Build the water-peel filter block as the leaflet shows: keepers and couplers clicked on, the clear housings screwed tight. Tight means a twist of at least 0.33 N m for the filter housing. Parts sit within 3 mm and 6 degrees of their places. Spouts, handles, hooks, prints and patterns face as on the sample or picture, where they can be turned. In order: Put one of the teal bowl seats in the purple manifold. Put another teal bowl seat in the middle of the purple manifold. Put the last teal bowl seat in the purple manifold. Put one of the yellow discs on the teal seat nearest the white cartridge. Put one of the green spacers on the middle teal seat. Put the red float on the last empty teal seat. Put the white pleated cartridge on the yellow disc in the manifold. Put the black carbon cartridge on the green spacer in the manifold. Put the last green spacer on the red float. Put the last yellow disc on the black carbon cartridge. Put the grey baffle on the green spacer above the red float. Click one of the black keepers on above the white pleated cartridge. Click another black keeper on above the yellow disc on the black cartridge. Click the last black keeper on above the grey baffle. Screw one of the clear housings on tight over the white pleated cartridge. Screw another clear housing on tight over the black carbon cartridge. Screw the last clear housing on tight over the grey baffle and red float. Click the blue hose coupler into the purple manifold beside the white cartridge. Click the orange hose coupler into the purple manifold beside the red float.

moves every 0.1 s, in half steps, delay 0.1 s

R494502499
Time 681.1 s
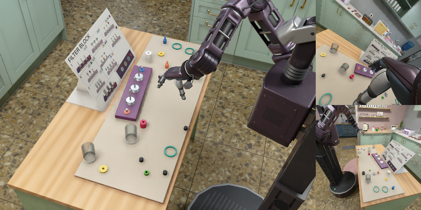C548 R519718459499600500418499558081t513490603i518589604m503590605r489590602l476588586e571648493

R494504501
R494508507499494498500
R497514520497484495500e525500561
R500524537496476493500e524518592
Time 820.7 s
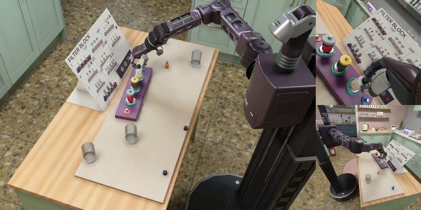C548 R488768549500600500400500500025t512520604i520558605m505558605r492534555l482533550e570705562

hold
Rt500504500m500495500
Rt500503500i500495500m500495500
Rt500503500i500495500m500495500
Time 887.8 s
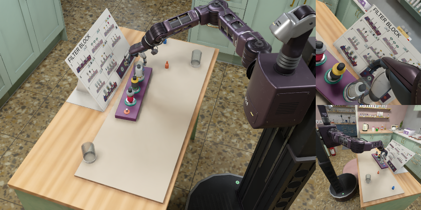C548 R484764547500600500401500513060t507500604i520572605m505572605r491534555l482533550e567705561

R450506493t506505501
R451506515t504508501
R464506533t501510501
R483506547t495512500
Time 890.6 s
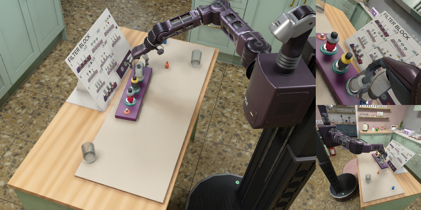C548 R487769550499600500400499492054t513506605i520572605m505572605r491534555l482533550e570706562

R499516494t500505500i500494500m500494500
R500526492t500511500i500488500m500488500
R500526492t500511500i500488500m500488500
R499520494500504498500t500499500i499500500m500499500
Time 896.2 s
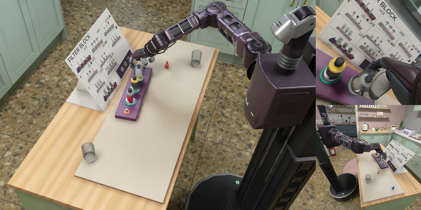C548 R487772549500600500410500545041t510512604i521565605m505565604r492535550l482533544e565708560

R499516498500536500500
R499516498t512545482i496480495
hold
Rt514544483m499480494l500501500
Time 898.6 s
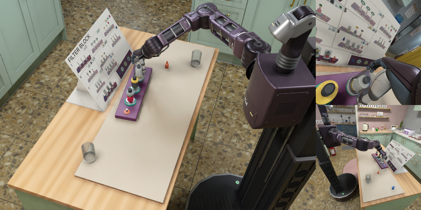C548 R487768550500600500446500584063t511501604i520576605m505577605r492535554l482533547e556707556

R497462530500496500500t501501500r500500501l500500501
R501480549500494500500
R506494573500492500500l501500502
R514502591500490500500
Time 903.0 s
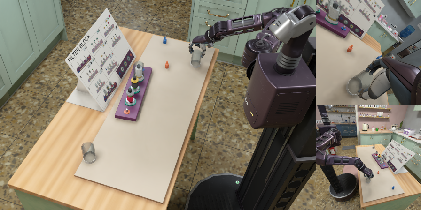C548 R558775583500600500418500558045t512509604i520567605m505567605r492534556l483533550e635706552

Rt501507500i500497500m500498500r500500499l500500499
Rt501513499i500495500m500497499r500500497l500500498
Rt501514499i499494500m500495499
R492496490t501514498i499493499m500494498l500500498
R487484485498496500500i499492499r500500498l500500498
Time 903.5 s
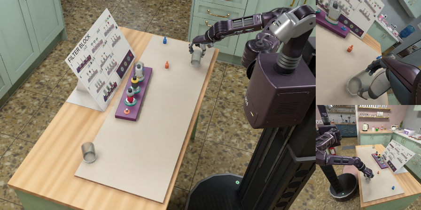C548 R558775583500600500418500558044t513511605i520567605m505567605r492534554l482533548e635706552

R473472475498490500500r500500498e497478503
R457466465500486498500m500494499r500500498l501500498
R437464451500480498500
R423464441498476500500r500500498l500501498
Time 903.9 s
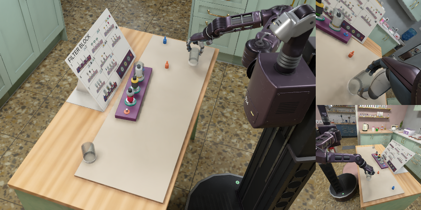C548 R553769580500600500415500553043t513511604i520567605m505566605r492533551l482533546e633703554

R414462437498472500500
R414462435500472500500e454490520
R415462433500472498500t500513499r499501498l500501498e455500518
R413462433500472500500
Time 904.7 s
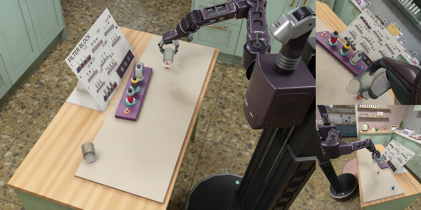C548 R519752555500600500401500516043t512511605i520566605m505566605r491534548l482535543e604701564

R410466436500472500500
R412474437500472500500
R412486435500472500500
R418500438500472500500
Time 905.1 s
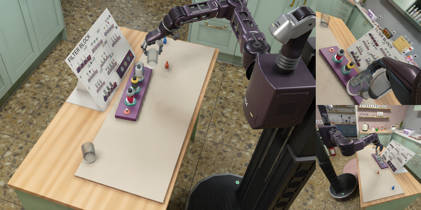C548 R500744542500600500400500495043t512511605i520566605m505566605r492535547l482535543e582703565

R430512447500476500500e459502491
R445518461500482500500e477498495
R465518473500490500500e498498501
R481516483500494500500e513500505
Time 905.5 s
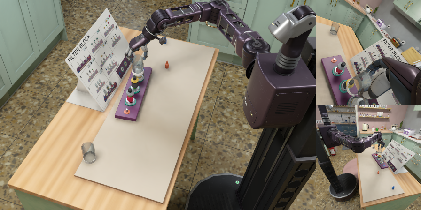C548 R486745532501600500403501477043t512511605i520566605m505566605r492535547l482535543e566705561

R490510491e524498512
Re530496511
hold
R499504496
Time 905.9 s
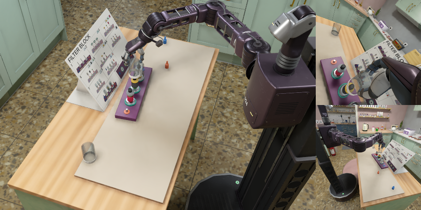C548 R483747530500600500403500475043t512511605i520566605m505566605r492535547l482535543e563705559

hold
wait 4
R499508496502500500500
R499516494
R497524493
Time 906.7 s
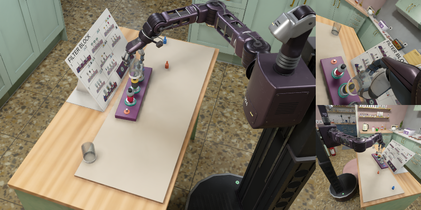C548 R483748530500600500403500475043t512511605i520566605m505566605r492535547l482535543e563705560

R497530495
R497542497
R499554498
R499556496
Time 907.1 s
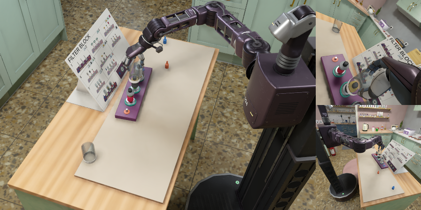C548 R483755530500600500403500475043t512511605i520566605m505566605r492535547l482535543e563706559

R497552495
R497544495
R499532496
R499522496
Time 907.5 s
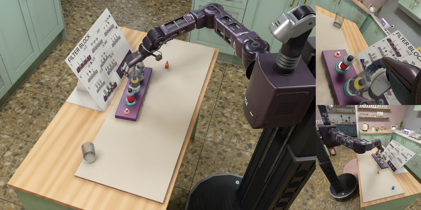C548 R483765530500600500403500475043t512511605i520566605m505566605r492535547l482535543e562709559

R499516496500502500500
R499510496500514500500
R499506494500526500500
R499506496500534498500t503513498r500501500
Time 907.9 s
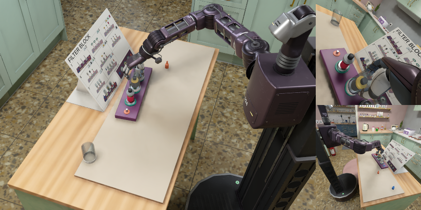C548 R483767530499600500402500482043t511511605i520566605m505566605r492535547l482535543e562709559

R499506496500536498500
R497506495500536500500
R497506495500536500500
R499504496500534500500
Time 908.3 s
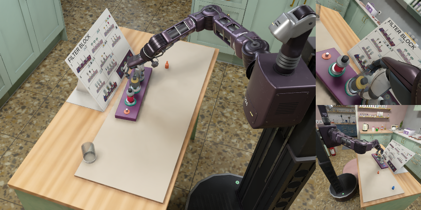C548 R483767530499600500400499508043t511511604i520566605m505566605r492536547l482535543e561710558

R497504495500532498500
R497504495500522498500
hold
hold
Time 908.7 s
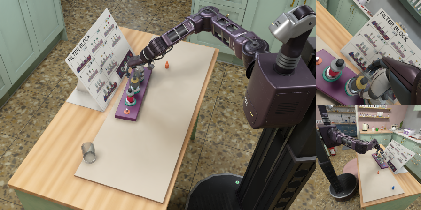C548 R483767530500600500404500526043t512511604i520566605m505566605r492536547l482535543e558711557

hold
Rt502507500i499496500m500497500
R499500496t500499500i500499500m500499500
R499490496t500498500i500502500m500502500
R497480495t500496500i500504500m500504500
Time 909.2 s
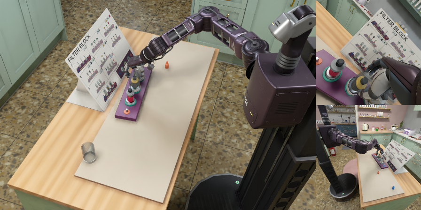C548 R483767530500600500404500526045t511510604i520568606m505568606r492536547l482535543e558711557

R490482500500494500500t500495500i500504500m500504500
R480494499500488500500
R471502485500486500500t501499500i500502500m500502500r500500501l500500502e511488507
R466504468500486500500t501501500
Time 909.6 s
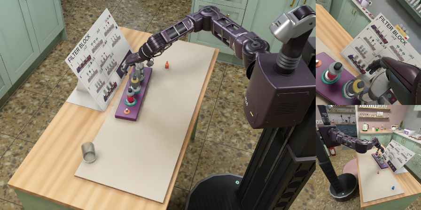C548 R481763530500600500402500521056t511503604i520572606m505572606r492536547l482535543e558710557

R458504470500486500500r500500501l500500502
R451504482500486500500t502507501r500500501
R450504505500486500500t500508501r500500501l500500501
R458506523500486500500t498509500r500500501
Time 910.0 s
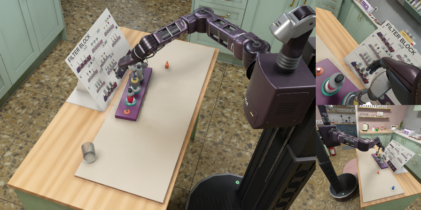C548 R473763525500600500401500511058t515501604i520572606m505572606r492536549l482535545e551710553

R477506538502486500500t495508500r500500502
R496506544502486500500t493505499l500499501
R516506539500486500500r500499501
R531504528500486500500t496498500
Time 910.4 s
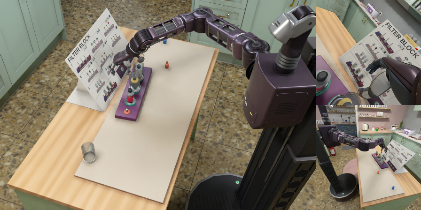C548 R469763533500600500400500500048t513512604i520572606m505572606r492536551l482534546e551710553

R541504507t497495500
R545504490500496500500t500493500l501500500
R537506472t502492500
R524506456t504492501
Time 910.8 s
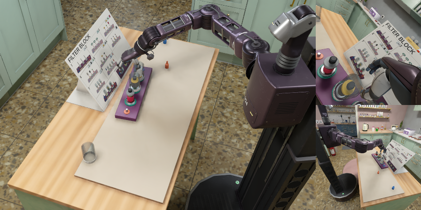C548 R478763535500600500400500495049t507510604i520572606m505572606r492535551l482534546e559709557

R504506448t506494501
R484506447t508498501
R464506461
R452504479t505505501
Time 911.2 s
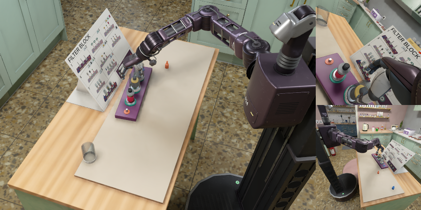C548 R479764525500600500400500495060t512499604i520572606m505572606r492535551l482534546e557710557

R450504503t502507500
R456506523t500508500
R471506538t495508500
R489506549t493506500
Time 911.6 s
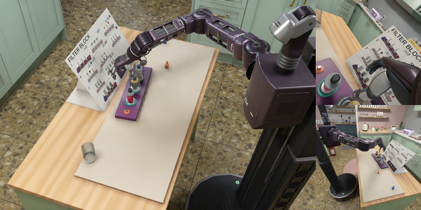C548 R470763526500600500400500495055t521505604i520572606m505572606r492535551l482534546e550711552

R514506546t491502500
R533506536t492498500
R546506515t492494500
R549506493t495490500
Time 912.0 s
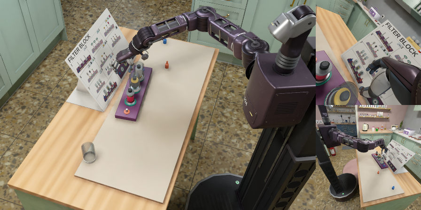C548 R473764535500600500400500495045t511515604i520572606m505572606r492535551l482534546e555710555

R540504470t499490500
R524504456t502490500
R503506449t504493501
R483506449t506497501
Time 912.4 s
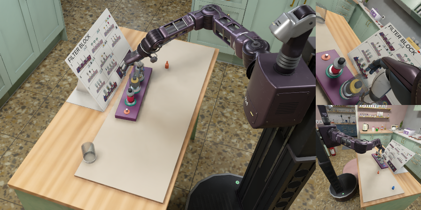C548 R481764530500600500400500495057t506503603i520572606m505572606r492535551l482534546e560709558

R463506463t506501501e489494495
R453506481t506505501
R451504501t503508501
R456506523t500510501
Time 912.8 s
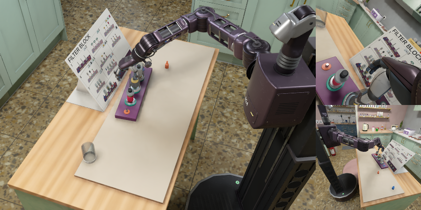C548 R474764523500600500400500495063t515497604i520572606m505572606r492535551l482534546e553710554

R470504540t496511500
R488506551t493509500
R513506550t491503499
R532506538t491499500
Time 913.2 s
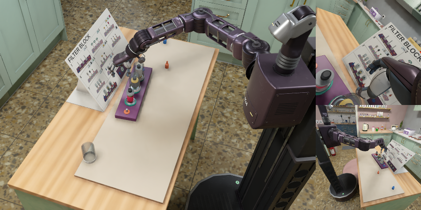C548 R469764531500600500400500495048t517512604i520572606m505572606r492535551l482534546e550710553

R545506517t492494500
R550506495t495491500
R542504471t499490500
R527504455t502490500
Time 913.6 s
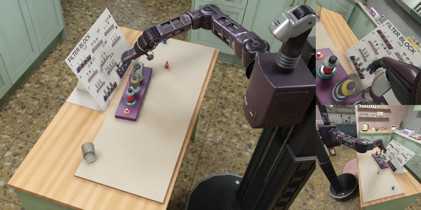C548 R478764535500600500400500495049t506511604i520572606m505572606r492535551l482534546e559709557

R503506449t505492501
R483506451t507496501
R463506463t507500501
R452506479t507504501
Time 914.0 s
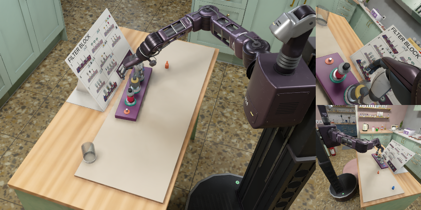C548 R479764525500600500400500495062t509498604i520572606m505572606r492535551l482534546e557710557

R450504503t504507501
R454504522t501509500
R470504540t497510500
R488506551t493509500
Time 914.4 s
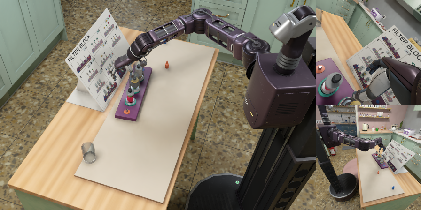C548 R470764526501600500400501495057t521503604i520572606m505572606r492535551l482534546e550711552

R513506550t492503500
R532506538t491499500
R545506517t491494500
R548506495t494490500
